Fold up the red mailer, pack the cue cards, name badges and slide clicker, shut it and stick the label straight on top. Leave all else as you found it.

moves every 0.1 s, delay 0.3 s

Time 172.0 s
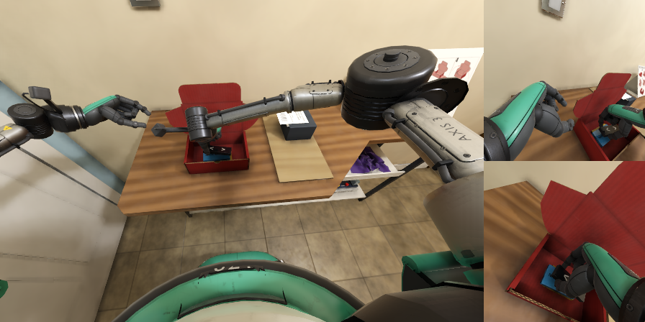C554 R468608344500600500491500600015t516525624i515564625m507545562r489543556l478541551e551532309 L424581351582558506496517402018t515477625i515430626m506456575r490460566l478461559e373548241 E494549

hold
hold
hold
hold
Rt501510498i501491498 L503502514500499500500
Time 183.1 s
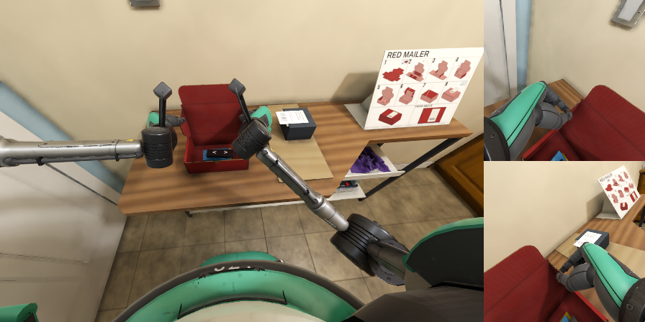C554 R500581355455557569584500555000t517538624i516552626m506545563r490543556l478542551e563595266 L452582349531557576593501462000t518461624i516448626m506455562r490457556l478458551e384533271 E494549

R495518479505497501500 L506518480505502500500e499531488
R495522478506497500500 L505522480505502500500e499534485
R497524480506497500500 L504525482505501500500e500533484
R498525484505497501500 L501526485506501500500e500532481
R498525488504498501500 L501525488505501501500t500478490i505524489e501529480
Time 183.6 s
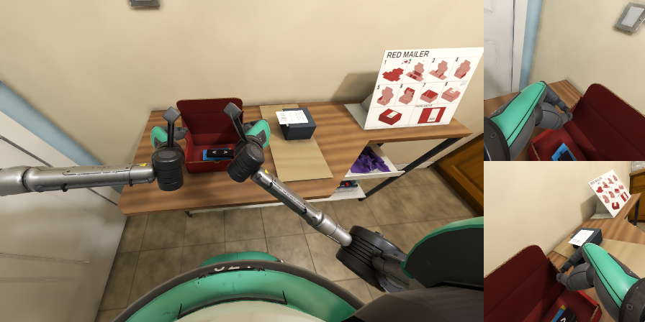C554 R500586347457551575585496552000t517538625i516552626m506545563r490543556l478542551e565597260 L453586341528551581594505465000t518461625i516448626m506455562r490457556l478458551e385546270 E494549

R497525490504498500500t500520491 L501525491504501501500e502527481
R496521493504498500500e505501486 L502521494504502500500e503523483
R496519495503498501500e502502487 L502519496503502500500e503519486
R496511498e501501493 L502511498e502512491
R496506499
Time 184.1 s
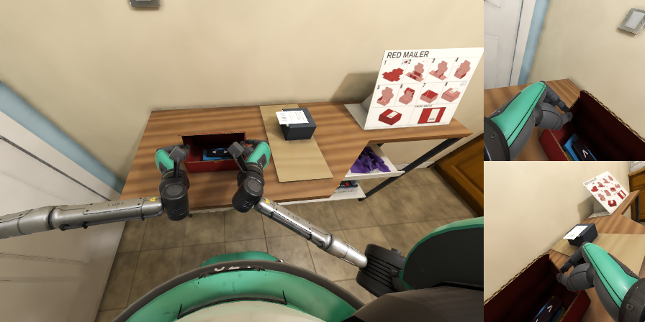C554 R501597340457543579585491551000t517538625i517552626m506545563r490543556l478542551e572598251 L453598334527543586594509466000t517462624i517449626m506455562r490457556l478458551e386561261 E494549

R496502500 L502502501t499477491
hold
Rt499516494i503482492 Lt499482493i503517493
R497498501499497499500t500506498i501494498 L500498502t500494498i501506498
R498495502498496499500t500499500i500501500 L499494502498502500500t500501500i500499500
R498495502t500499500i499501500 Le496498495
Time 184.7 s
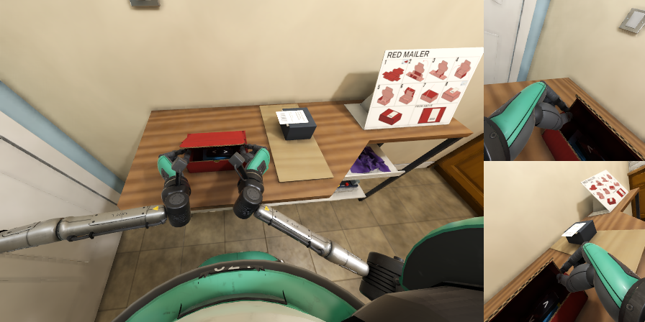C554 R501600339456541580585491551000t516537624i517551626m506545563r490543556l478542551e573598247 L453601333528541587593510465000t517462625i517449626m506455562r490457556l478458551e387566256 E494549

Rt499498500i499502500 L500498501499502500500t500502500i500499500
Rt499498500i499501500 Lt500502500i500499500
R498499499t499495500i499506499m500500502r500499501l500499501 Lt499506499i499494499m500500502r500501501l500501501
R499497496t500490500i499514498m500501504r500499502l500500503 L501497497t498510499i498487498r500501502l500500503
R500495492t499488500i499519497m500498507r500498506l501498505 L501494492t498513500i498482497m500501507r500502506l501502505e498503494
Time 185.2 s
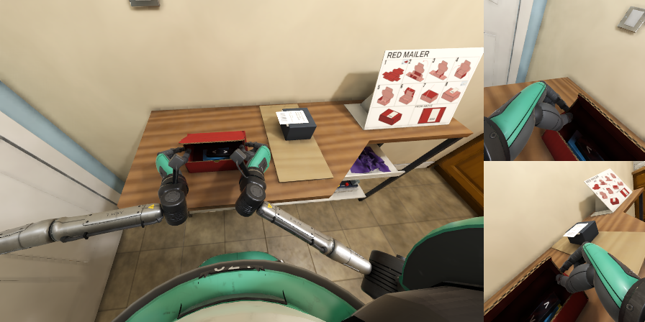C554 R501599339455542578584491554000t517535625i516555626m506545563r490543556l478542551e574598247 L453599334530543585592509463000t517464625i516445626m506455562r490457556l478458551e386566255 E494549

R501493490t499493500i499514499m500499504r500499504l500499503 L501492489t499508500i499487499m500503506r500501504l500501503e498504491
R504492490500499500500i500504501m500498505r500499507l501498505 L498493490t499503500i500496501m500501507r500503504l501502504e496502489
R516491498500495499500i500498502m500500505r500499505 L484491496500504501500m500500505r500502503e484487479
R530492507500491498500i500497501l501499503 L470491501500509502500m500500502r500501503l501501503e472469470
R537490512500488498500i500498500l500500502 L462490504500512502500i500502500m500500502r500500502e468456465
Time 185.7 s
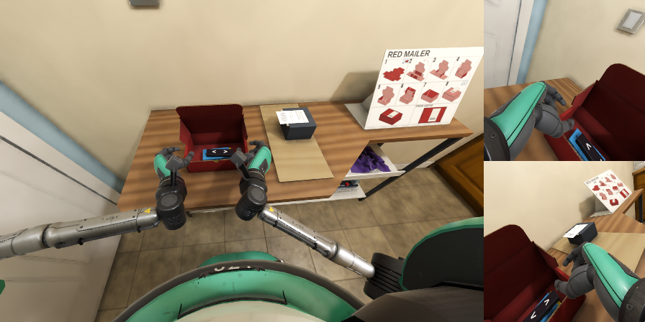C554 R501597336454542578584491554020t515523625i515572624m506544569r490541560l478540555e575598246 L454597331530543585592509463019t515476624i515428624m506456568r490459560l478460555e385566252 E494549

R535490512500489498500r500500501l500500501 L463490504500511502500r500500502l500500502e474455467
R522493507500493499500 L476494501500507501500m500499502r500500502
L491497500500503501500r500499501
R501500500 Lr500499501
hold
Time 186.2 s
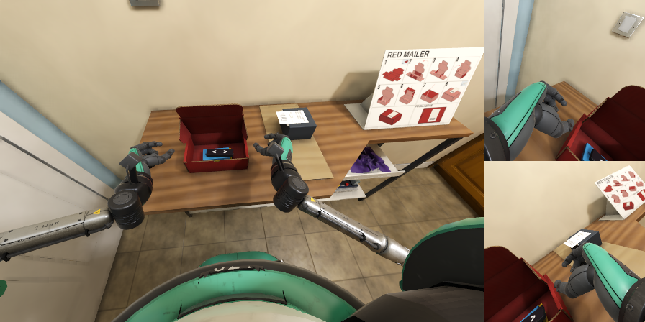C554 R515592339443544570573488567019t515523625i515570625m506543574r490540566l478539560e595588246 L438593331542544580585512449018t515476624i515430625m506457573r490461565l479461559e373551239 E494549

hold
Rt500497500i500505501m500500504r500500501 L500500500
Rt500486502i500517502m499504521r500497512l501499504
Rt500474501i503526501m497525543r498512541l501501526
Rt500472499i503527498m496548544r497539553l497524546
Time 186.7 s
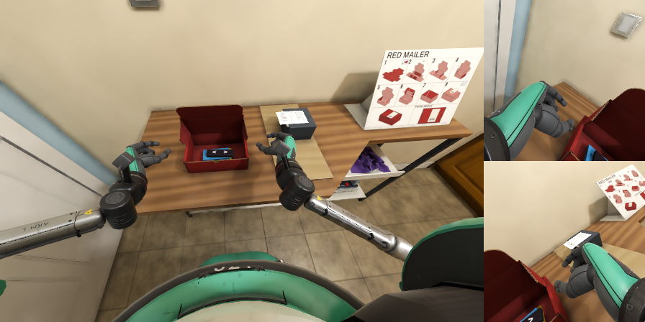C554 R516592339443544569573488568019t515523625i515571625m506543574r490540566l478539560e598585246 L438593331543544579584512448018t515476624i515430625m506456574r490460566l478461560e372548236 E494549

Rt500478496i506518497m499557528r496565540l492559539
Rt500488497i504509498r499549517l492562516
Rm501520501r500526501l497538498
Rr501512498l500516494
hold
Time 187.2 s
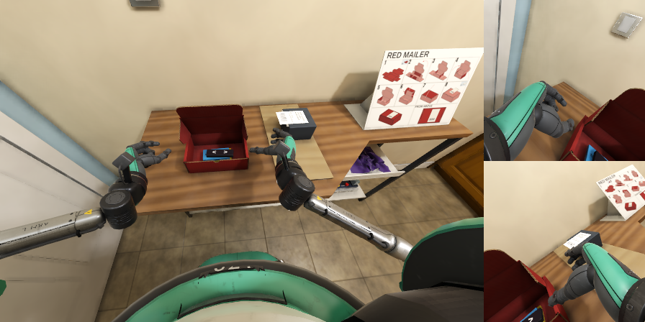C554 R516592339443544569573488568086t515493625i519602625m503587625r487575622l475562607e598585246 L438593331543544579584512448018t515476624i515430625m506456574r490460566l478461560e372548237 E494549

R501497503499498497500i500502499 L500500502499503501500t500506500i500495500
R502491509497495491500 L500500505496508503500t500511500i500489500
R503485514496492487500 L500501508494513505500t500516500i500484500
R503484516495490485500i500503499 L501501509494515506500t500518500i500483500
R503484516494490485500 L501500510494515507500t500514500i500487500
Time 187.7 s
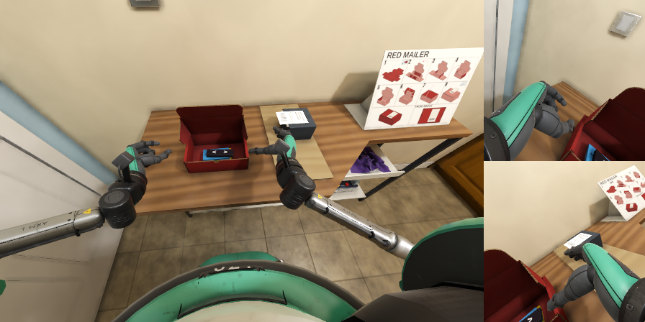C554 R516592339443545568572488568096t515488623i521604625m504606626r488606622l472604602e598585246 L438593331544545578584512446020t515477624i515429625m506456574r490460566l478461560e372548236 E494549

R503483515494491485500 L500500510493515507500t500508500
R503483515495491485500 L501500509493515506500
R503484515495490484500 L501500509493515506500
R502484516494491484500 L501500509493515506500
R500483515494491485500e498484528 L501500510493515506500
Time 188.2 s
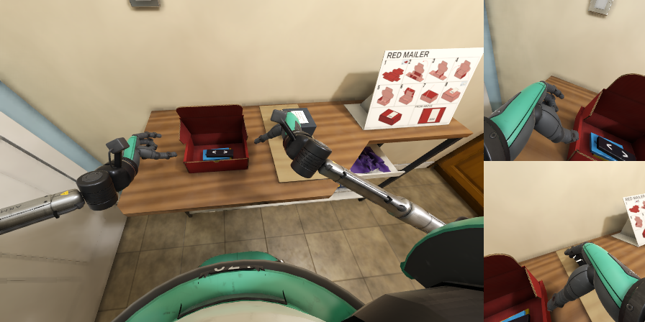C554 R518585347447565554555478580096t515488623i521604625m504606626r488606622l472604602e602577258 L439594335555558560566514426052t515499624i515407626m506456574r490460566l478461560e370542234 E494549

R497483515495491485500e495485528 L501501510494515507500
R494483516495490485500 L502501510494515507500
R489482516494490485500 L502501510493515506500
R485483516494491485500 L502501510493515506500
R482482516495491485500 L502501510494515506500
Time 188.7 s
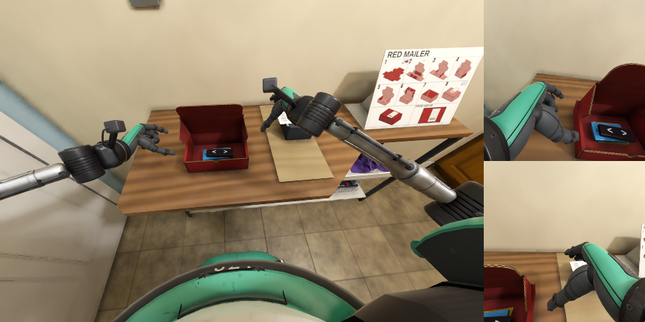C554 R518577354460583539534474590096t515488623i521604625m504606626r488606622l472604602e601569272 L440595339561570536542510410053t515500624i515407625m506456574r490460566l478461560e370539235 E494549

R481482516495490485500 L503501509494515507500e504492521
R480481516495490485500 L506502507495513505500
R479481516495491485500 L511506505497507503500
R474482513495492486500 L516511502
R463486507496493489500 L517512501
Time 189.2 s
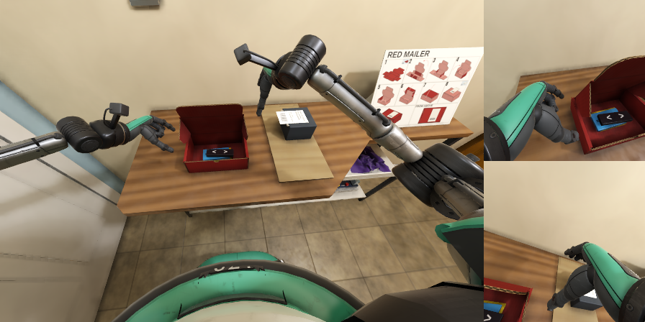C554 R511567363481595523508478597096t515488623i521604625m504606626r488606622l472604602e589563289 L441596344558581509513502401053t515500624i515407625m506456574r490460566l478461560e371536244 E494549

R454490501498495493500 L514511500500500500500
R449495495e459488514 L508509500
R448497491500499499500 L503507500
R448498489 L501506499
R457499490 L500505499
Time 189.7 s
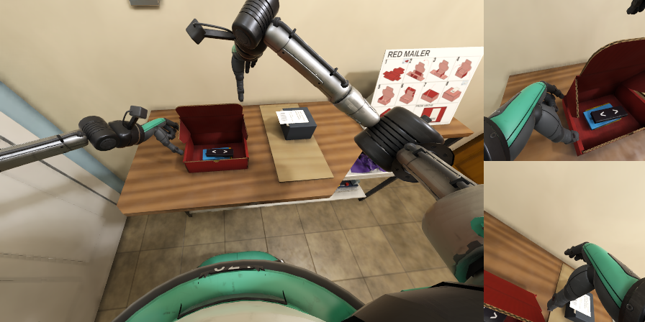C554 R493560366498599515492485599096t515488623i521604625m504606626r488606622l472604602e569553303 L448601345557582505509500400053t515500624i515407625m506456574r490460566l478461560e374538251 E494549

R477500495 L500502500
hold
hold
hold
hold
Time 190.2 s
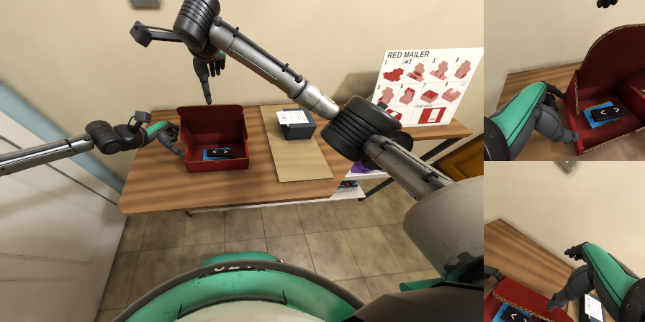C554 R473560363499599515491485599096t515488623i521604625m504606626r488606622l472604602e551550306 L449604345557582505509500400053t515500624i515407625m506456574r490460566l478461560e375539252 E494549

hold
L499500499
R500499500
hold
hold
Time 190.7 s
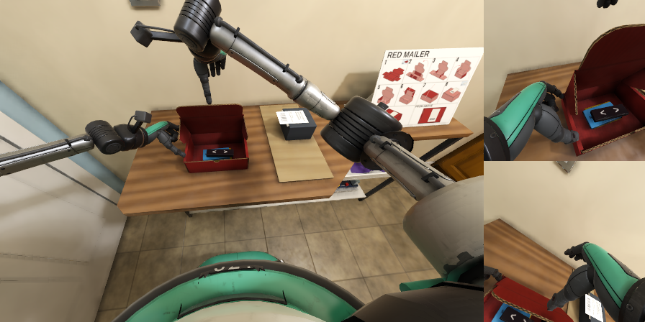C554 R473560363499599515491485598096t515488623i521604625m504606626r488606622l472604602e551550306 L449604345557582505509500400053t515500624i515407625m506456574r490460566l478461560e374539252 E494549

hold
L500501500
L500502500
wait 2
R501504492
R502508482501501500500
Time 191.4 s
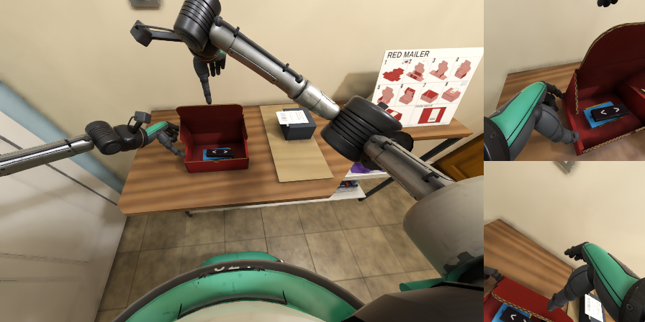C554 R473560363499599515491485598096t515488623i521604625m504606626r488606622l472604602e551550306 L448604345557582505509500400054t515500624i515407625m506456574r490460566l478461560e374540252 E494549

R503512472506501500500
R503514465511500501500
R503518463513500501500e519517492 Lt499499500
R503521464512500501500e517515492
R502525468509500500500
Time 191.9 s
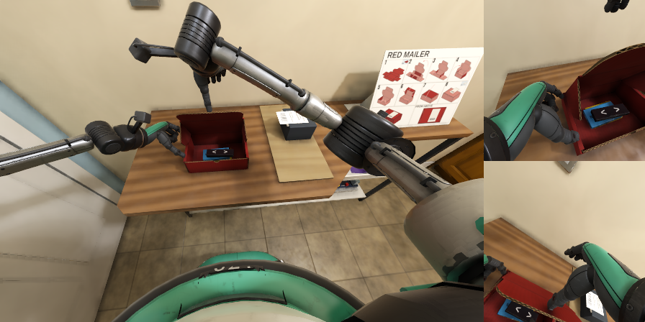C554 R474564355498598521492479598096t515489623i521604625m504606626r488606622l472604602e554553305 L448604345557582505509500400054t515500624i515407625m506456574r490460566l478461560e374539252 E494549

R502529472506500500500
R502533478503500500500t500498499
R502536482
R501538485t501497499e506514491
R501537488e506512492 Lt499499501
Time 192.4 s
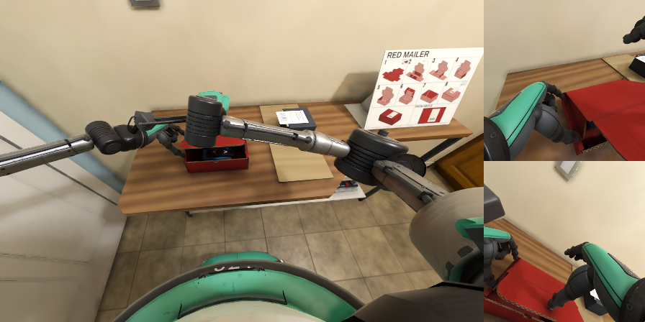C554 R475576339497593538493462592096t515489623i521604625m504606626r488606622l472604602e562562300 L448604345557582505509500400054t515500624i515407625m506456574r490460566l478461560e374540252 E494549

R501530492502500500500
R500522495503500500500
R500517497504500500500t500498499 Lt499499500
R501516498504500500500
R501515499505500501500
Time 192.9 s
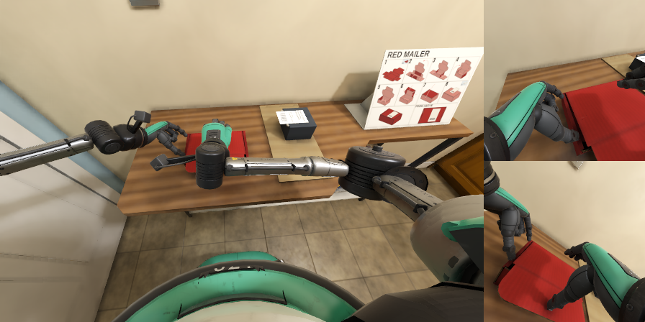C554 R476593332497592539493461592096t515488623i521604625m504606626r488606622l472604602e565570295 L448604345557582505509500400053t515500625i515407625m506456574r490460566l478461560e374539252 E494549

R500513500506500501500
R500512501506500500500 Lt499499499
R500511502505500500500t501501500 Lt500497500i500504500
R500508503504500500500 Lt500492501i500509501m500500497r500500498l500499498
Rt502502500 Lt500489501i500510501r500500497l501500497
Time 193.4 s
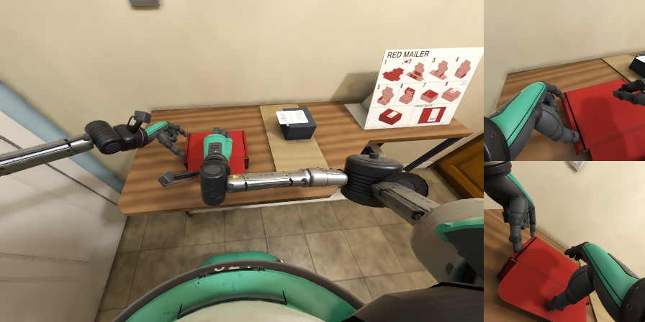C554 R476600332496588547493453588096t515487622i521604625m504606626r488606622l472604602e566573293 L448604345557582505509500400054t515500625i515407625m506456574r490460566l478461560e374539252 E494549

Rt504502501 Lt500501500i500496500m500500501r500500501l501500500
Rt504503501 Ll500500501
Rt503503501 Lt499505499m500500502r500500502
R501498500499500500500t502503501 Lt499509499i500493499l500500501
R501491496498500500500e500495503 Lt499514498i500492499
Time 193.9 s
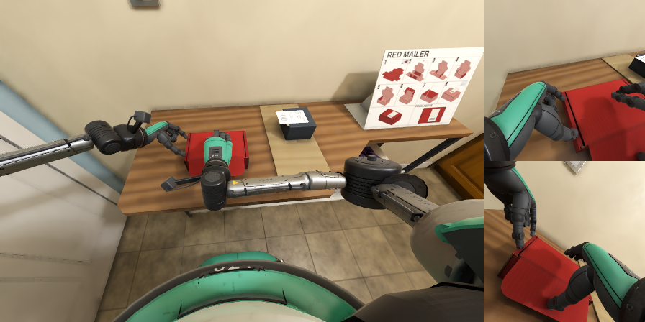C554 R476602332496587550493450586096t515489622i521604625m504606626r488606622l472604602e566574292 L448604345557582505509500400047t516496625i515411626m506456573r490460565l479461558e374539252 E494549

R501484492496500500500t501502500 Lt500513498
R501479490493500499500t500502500 Lt500510498
R501476486490500499500t499500500 Lt500503500
R501473481488500499500t498497500 Lt500497501
R501478483490500499500t499496500 L499497500t500494502
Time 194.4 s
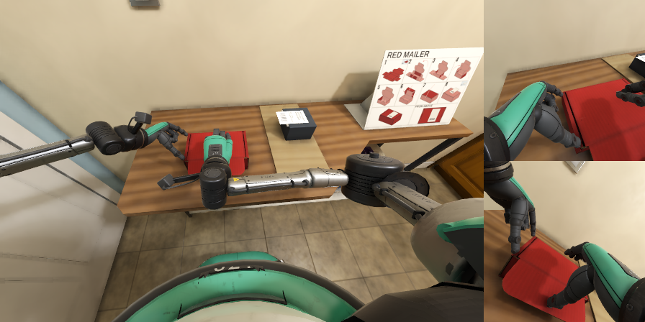C554 R476598329496589545493455589096t517492623i521604625m504606626r488606622l472604602e566573293 L449605345557582505509500400068t515511623i515399625m506456574r490460566l479461560e374540252 E494549

R501488491494500499500t499497500 L497491499
L496486499
R500500500 L495485500t500499500
L492480506500502500500
L486472517501504501500
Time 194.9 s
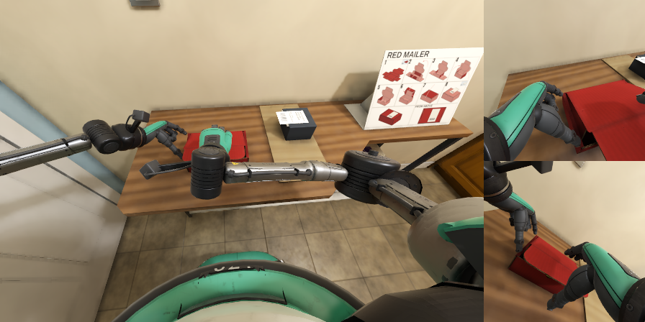C554 R477589322498595531492469595096t515488623i521604625m504606626r488606622l472604602e563572294 L448602345557582505509500400065t515508624i515399625m506456574r490460566l479461560e374539251 E494549

L486472522502509503500
L494481519504514504500
L501490513505517505500
L504496509505518506500
L506498508504519506500
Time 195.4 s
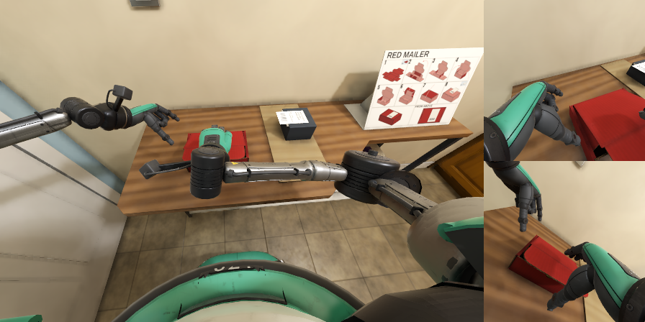C554 R477589322498595531492469595096t515488623i521604625m504606626r488606622l472604602e563572294 L443592350556583503502502400065t515507624i515399625m506456574r490460566l479461560e374535252 E494549

L506498507504519506500
L506499507505519506500
L506500507505518505500
L507500506505518505500
L508500505505519506500e512501518
